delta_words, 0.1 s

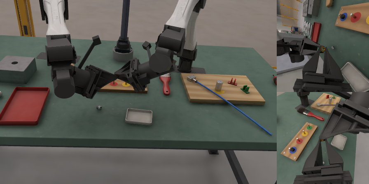R -54 452 764, 79 51 33, 50 -25 -83, 15. L -36 449 773, -87 49 7, 49 87 8, 15. Camera 576, 4 56 83, 100 -7 0

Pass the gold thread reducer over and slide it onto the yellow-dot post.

R right 0 tipaway 0 open 15 L right 0 close 10
